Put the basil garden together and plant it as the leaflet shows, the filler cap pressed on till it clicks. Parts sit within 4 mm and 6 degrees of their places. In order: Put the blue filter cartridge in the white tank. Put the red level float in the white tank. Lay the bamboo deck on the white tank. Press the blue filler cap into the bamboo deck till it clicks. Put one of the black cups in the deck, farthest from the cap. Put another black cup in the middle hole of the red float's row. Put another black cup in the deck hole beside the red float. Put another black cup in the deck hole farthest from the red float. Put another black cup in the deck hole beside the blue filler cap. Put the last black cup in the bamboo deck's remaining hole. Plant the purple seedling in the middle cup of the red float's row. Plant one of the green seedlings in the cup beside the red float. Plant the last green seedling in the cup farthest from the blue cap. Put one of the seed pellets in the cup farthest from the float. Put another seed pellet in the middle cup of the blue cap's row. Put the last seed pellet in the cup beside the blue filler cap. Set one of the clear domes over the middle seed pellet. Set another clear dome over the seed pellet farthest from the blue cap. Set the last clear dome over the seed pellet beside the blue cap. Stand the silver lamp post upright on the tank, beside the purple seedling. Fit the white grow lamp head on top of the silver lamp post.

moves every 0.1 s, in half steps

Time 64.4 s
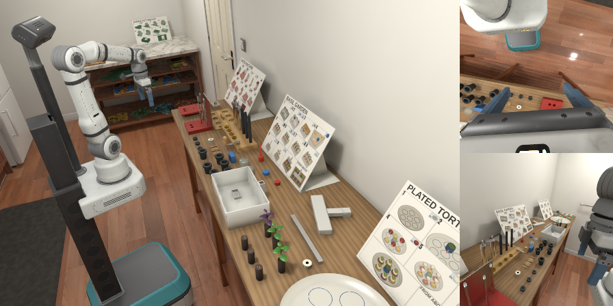C530 R376658669500600500445500584110e335575589

R500500500500500500460
R508504496500502500460
R520510489502508500460
R545520478506518502460
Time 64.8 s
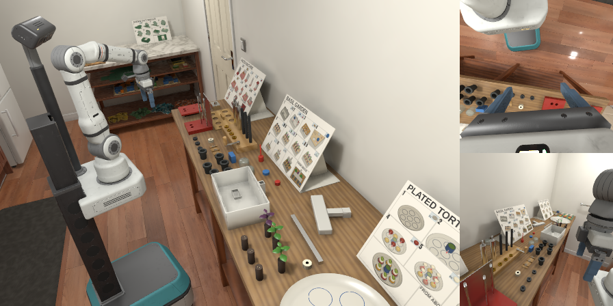C530 R380660667499600501449498586095e334575589

R569532467508528504460
R588542460508538504460
R594546458510544504460
R596546456512550506462
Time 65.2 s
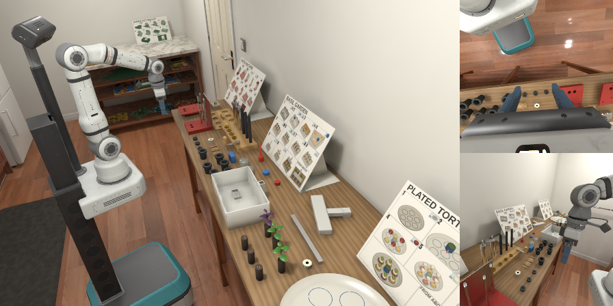C530 R399669659496599509476490597059e336575594

R596546456512554508500
R596546456512556510500
R596546456511558512500
R598544456511560516500
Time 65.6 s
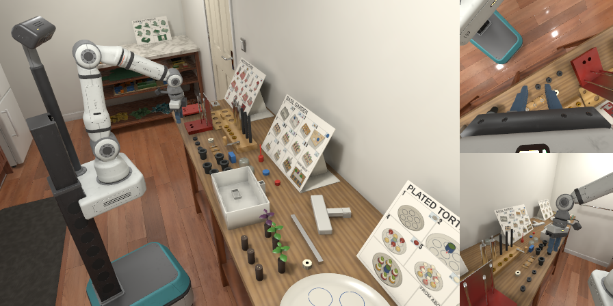C530 R419679649492598521520481596035e348576602

R598544456511560518500
R598546458511558518500
R596546456511558520500
R596546456509556522500
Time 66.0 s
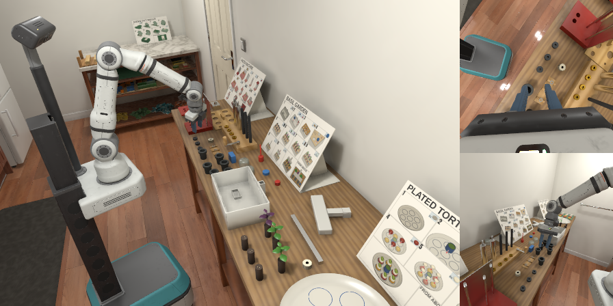C530 R441689640489594533562481576035e369580604

R598544456507554522500
R598544458507550522500
R596544456507548522500
R594544456507542522500
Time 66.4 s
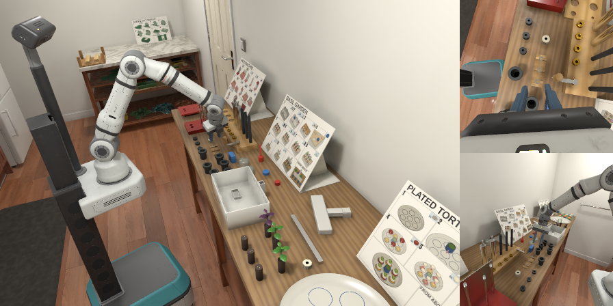C530 R462698630486589542588491547035e391590601

R590542458505536520500
R573536467503528516500
R551524478502518510500
R527512487502508504500
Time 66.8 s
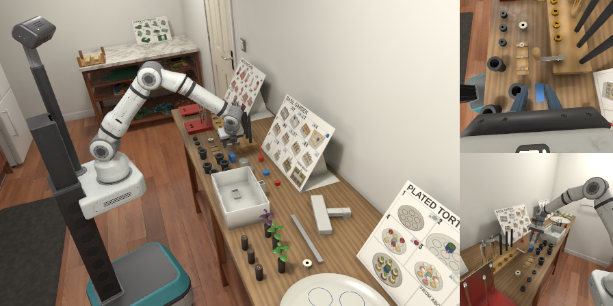C530 R476705624484587547595500531035e407601596

hold
hold
R500498502
hold
hold
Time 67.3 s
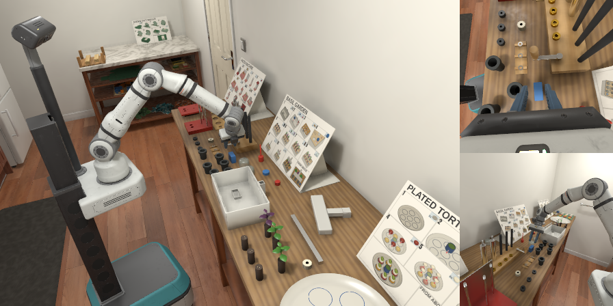C530 R477705624484587548595500531035e408602596

R500502500
R500512500
R502524502
R502538502
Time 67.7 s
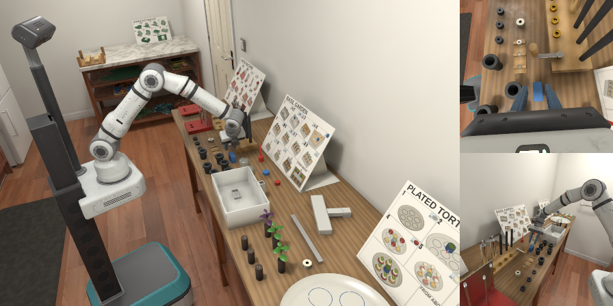C530 R477709624484587548595500531035e409604596

R504548502
R502544500
R500536500500500498496
R500524500
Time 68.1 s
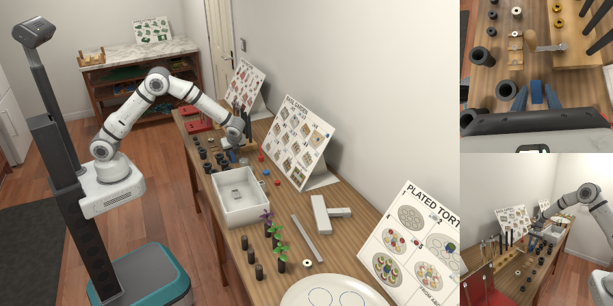C530 R477718624485587548595500531032e413608596

R500516500
hold
hold
R498498500500500500469
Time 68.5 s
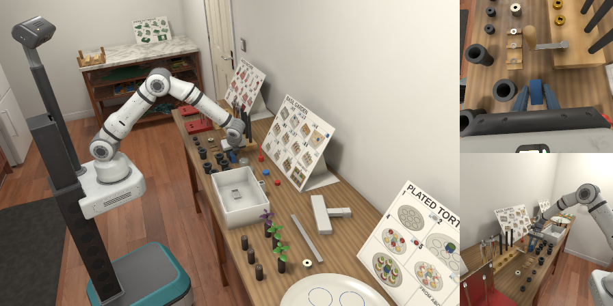C530 R477719624485587548595499531026e414609596

hold
hold
hold
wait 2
R500482500
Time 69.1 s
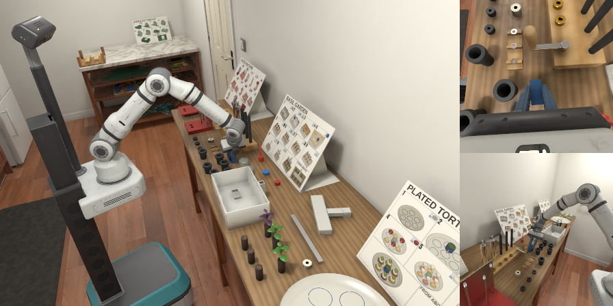C530 R477719624485587548595500531022e414609596

R500462500
R500446500
R500436496
R501424476
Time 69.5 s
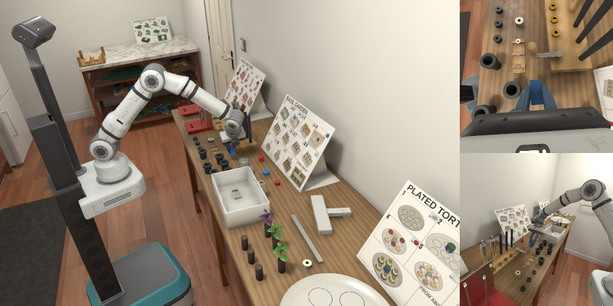C530 R477707624485587548595499531022e409604596

R500418450500502500500
R501434418
R502456398500504502500
R505472388
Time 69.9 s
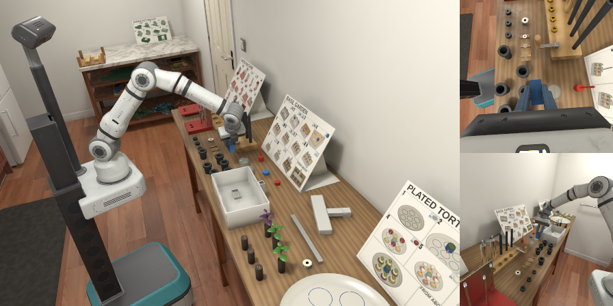C530 R478694605486587548596500529022e404599589

R503478386500504500500
R503480384498504500500
R503480384498504500500
R503482386
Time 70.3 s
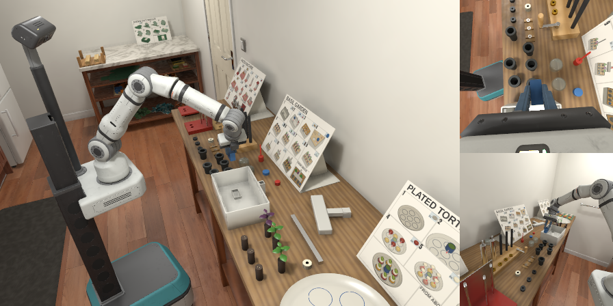C530 R479689580487587548597500526022e404601578

R503488386500504500500
R503506388
R502532396500502500500
R503564426500502500500
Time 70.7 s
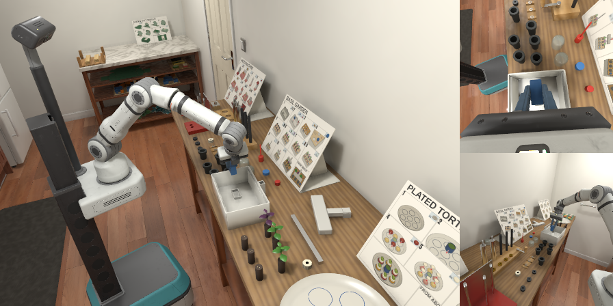C530 R480693556488586549597499524022e406608566

R502584458
R501574484498502500500
R500548496
R500522500
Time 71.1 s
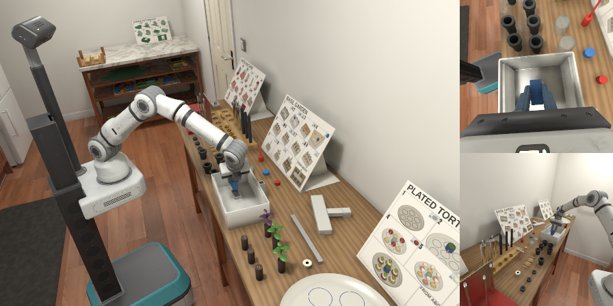C530 R480707553489587549597500523022e410615561

hold
hold
hold
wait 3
R502512500
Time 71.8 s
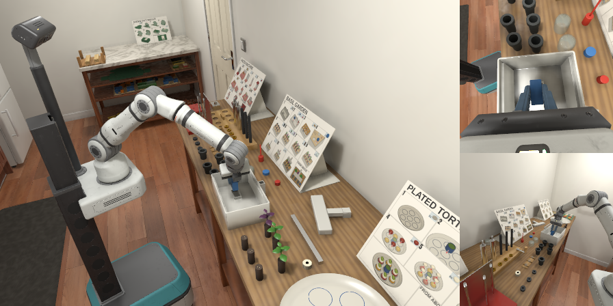C530 R480707553489587548597500523022e411615561

R504524500
R506534500
R506534500
R502526500
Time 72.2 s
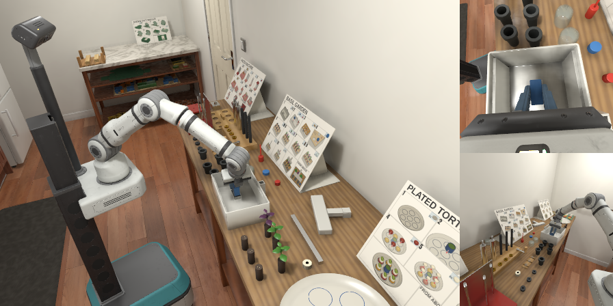C530 R481714553489587548597500523022e413619560

R500514500
hold
R500500500
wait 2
R500504500
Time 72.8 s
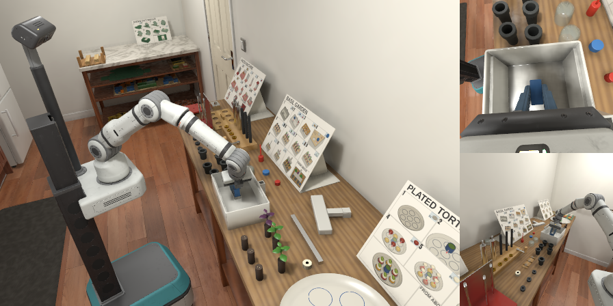C530 R481716553489587548597500523022e414619560

R500508500
R500510500
R500508500500500500511
hold
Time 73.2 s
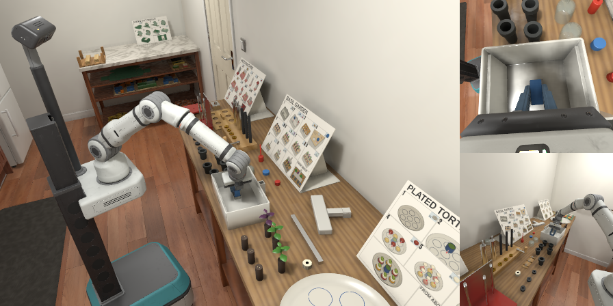C530 R481717553489587548597500523022e414620560

R500502500
hold
hold
hold
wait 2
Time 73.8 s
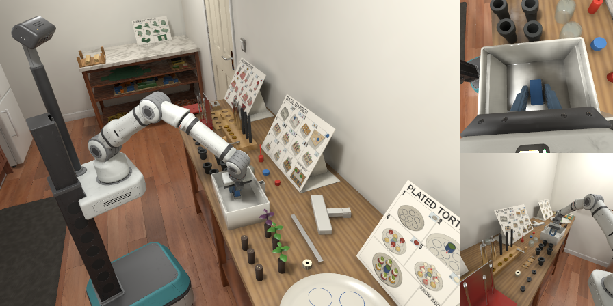C530 R481718553489587548597500523033e414620560

R500490500
R500480500
R498472500
R498464500
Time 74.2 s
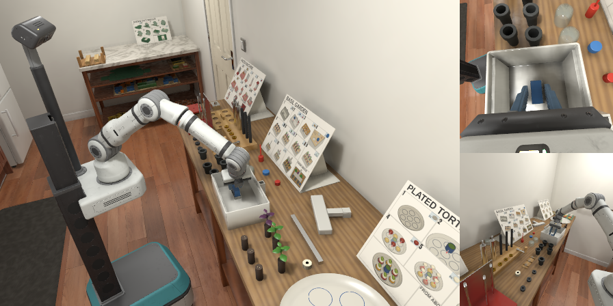C530 R481713553489587548597500523033e413619560

R500450502500498500500
R498440510498496498495
R486448547496490492500
R472460591493482488500
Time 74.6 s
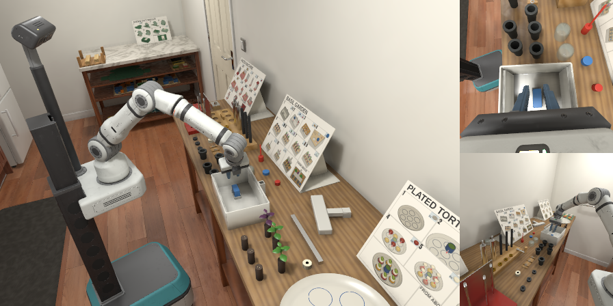C530 R479702560490588546596496528028e409611564

R467472613491478488500
R467482615489474486500
R467486613489472486500
R465484615489470486500
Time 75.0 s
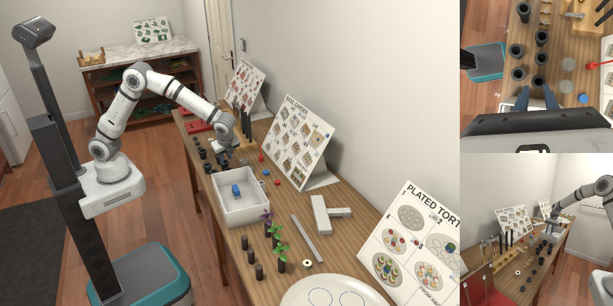C530 R471698585492593536588489547028e399597580

R465486615489468486500
R467486613487468485500
R467486613487468487500
R467484613487466487500
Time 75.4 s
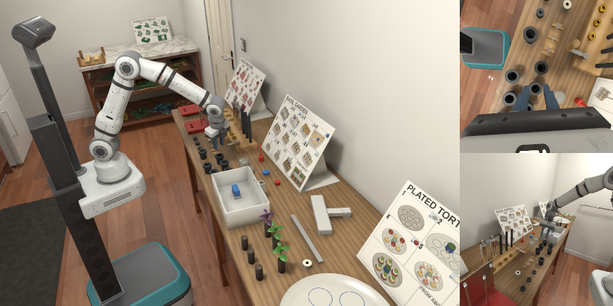C530 R464695610494597525572487568028e389589595

R467486613487466487500
R467486613486466489500
R467484615486466491500
R467484615486468493500
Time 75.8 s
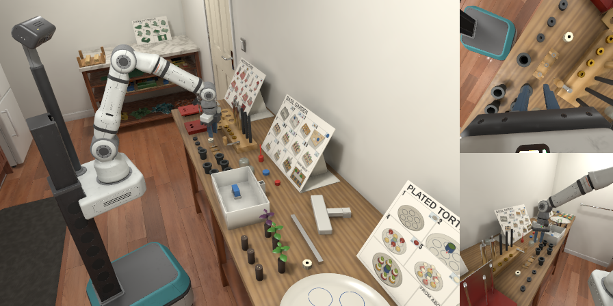C530 R456692635497599512551491586028e381585606

R467486613486470493500
R467484613488472493500
R467484611490474496500
R470486603492478498500
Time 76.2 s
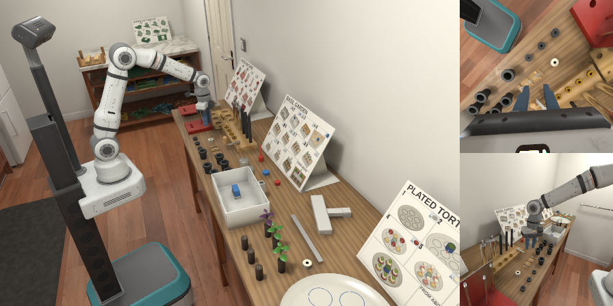C530 R449689659500600503532497595028e377585617

R479490577494486500500
R488494548496492500500
R493498522
hold
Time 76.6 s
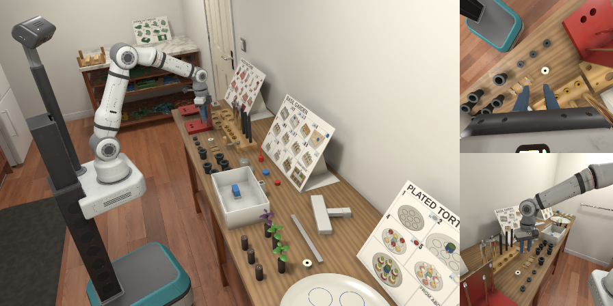C530 R446688669500600500527500596028e377586622

hold
hold
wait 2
B500500494
B501500484
